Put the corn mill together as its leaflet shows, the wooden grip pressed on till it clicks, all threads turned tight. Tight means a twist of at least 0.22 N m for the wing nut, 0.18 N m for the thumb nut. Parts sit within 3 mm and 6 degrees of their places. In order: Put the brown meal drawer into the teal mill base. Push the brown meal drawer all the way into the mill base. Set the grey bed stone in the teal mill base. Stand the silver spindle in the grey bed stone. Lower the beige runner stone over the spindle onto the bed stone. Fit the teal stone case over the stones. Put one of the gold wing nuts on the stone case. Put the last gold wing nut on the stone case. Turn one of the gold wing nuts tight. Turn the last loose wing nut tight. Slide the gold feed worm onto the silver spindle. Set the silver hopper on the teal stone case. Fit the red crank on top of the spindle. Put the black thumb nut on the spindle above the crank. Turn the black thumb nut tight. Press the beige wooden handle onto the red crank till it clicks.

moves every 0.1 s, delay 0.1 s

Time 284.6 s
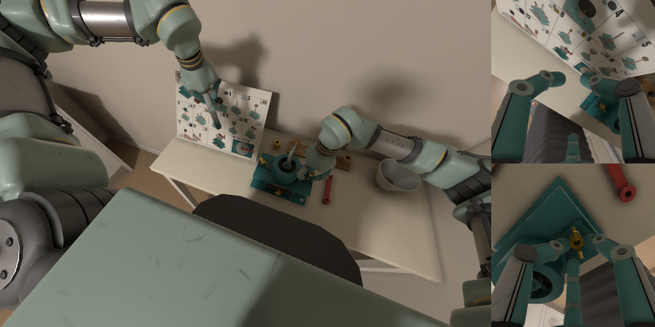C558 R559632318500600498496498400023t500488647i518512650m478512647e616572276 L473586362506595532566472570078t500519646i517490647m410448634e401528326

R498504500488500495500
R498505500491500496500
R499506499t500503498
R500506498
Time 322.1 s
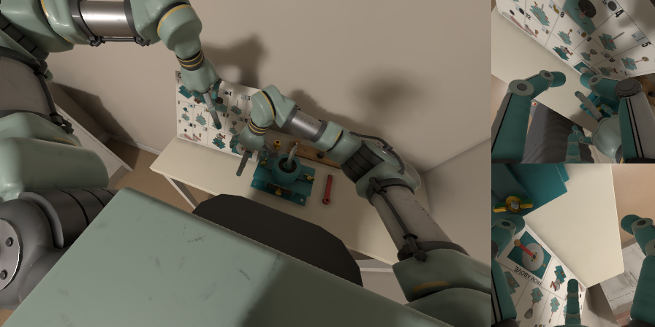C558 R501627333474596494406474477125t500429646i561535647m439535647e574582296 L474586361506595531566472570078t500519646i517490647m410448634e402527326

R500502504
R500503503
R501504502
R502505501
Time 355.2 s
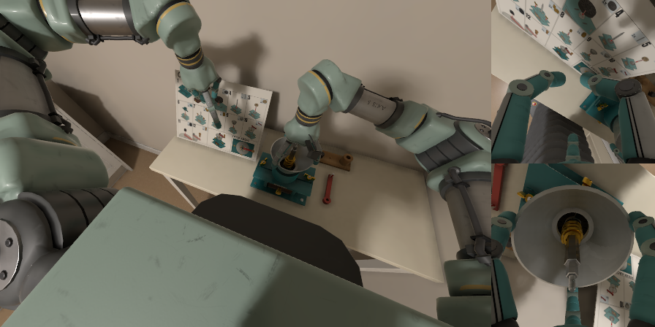C558 R540610326500600501409500542138t500422647i566538648m433538648e601562291 L474585362506595531566472570078t500519646i517490647m410448634e402527326

R500501498t500499500i501501500m499501500
Rt500498500i502501500
Rt500498501
hold
hold
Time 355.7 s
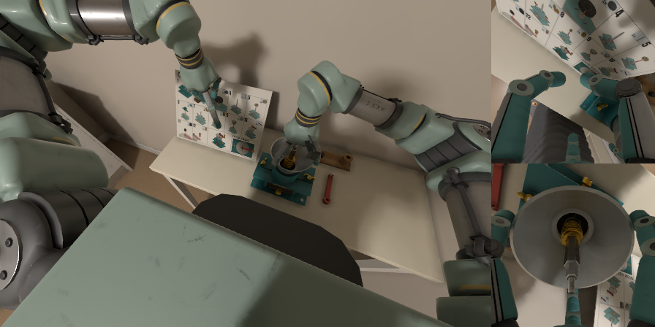C558 R540611326500600501409500542142t500419647i569539647m431539647e601562291 L474585362506595531566472570078t500519646i517490647m410448634e402527326

Rm502499501
Rt500501500
Rm502498501
R501496498
R501490498
R501482498t500501500
R500478499
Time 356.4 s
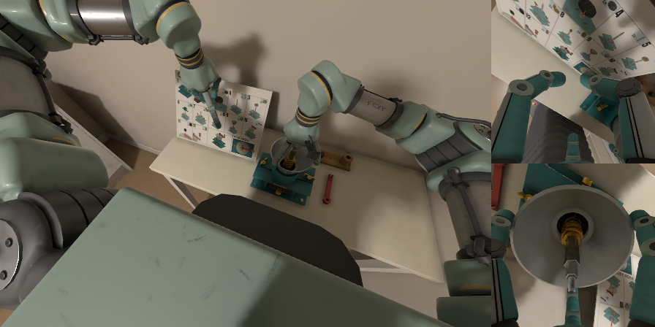C558 R540610326500600501409500542142t500419647i569539647m431538648e601562291 L474585362506595531566472570078t500519646i517490647m410448634e402527326

R500478499m502499501
Rt500498500m500501500
Ri501501500m498502499
Ri502502499m497503498
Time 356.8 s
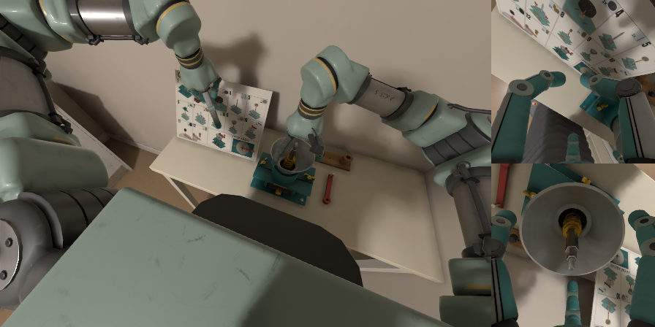C558 R540604326500600501409500542142t500419647i569539647m433538648e601557291 L474585362506595532566472570078t500519646i517490647m410448634e402527326

hold
Rm498502499
hold
hold
R501498498
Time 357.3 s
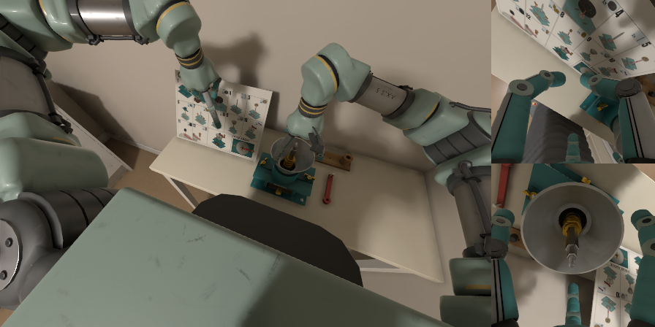C558 R540603326500600501409500542142t500418647i571541647m429541647e601557291 L474585362506595531566472570078t500519646i517490647m410448634e402527326

R502499498
hold
hold
R501499498
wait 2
R512487491506496500500t500507500i494497500m506497500
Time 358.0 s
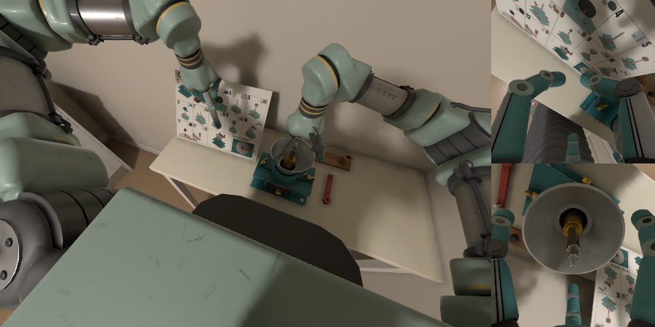C558 R541604326500600501409500542142t500418647i571541647m429541647e601557291 L474585362506595531566472570078t500519646i517490647m410448634e402527326

R526476482513492500500t500512500i490494500m510494500
R544469472519488498500t500511499i490494500m510494500
R555474465520486497500t500508499i491494499m509494499
R558496463515484495500t500506500i490494500m509494500
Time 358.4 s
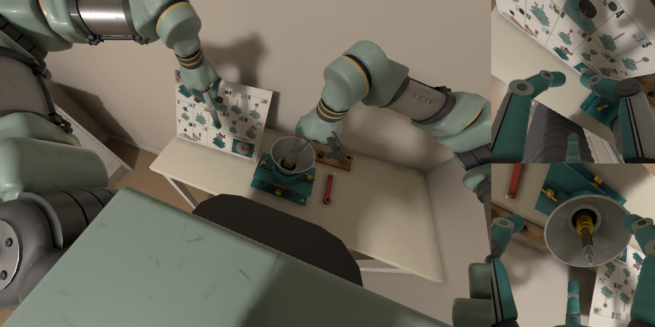C558 R550597320500599514406495533124t500429647i560535647m439535647e610554285 L474585361506595531566472570078t500519646i517490647m410448634e402527325

R555521465507484495500t500506500i490494500m510494500
R548544471498483495500t500506500i489494500m510494500
R541557477492484496500t500507500i490494500m510495500
R536565480488484497500t500507500i490494500m510494500
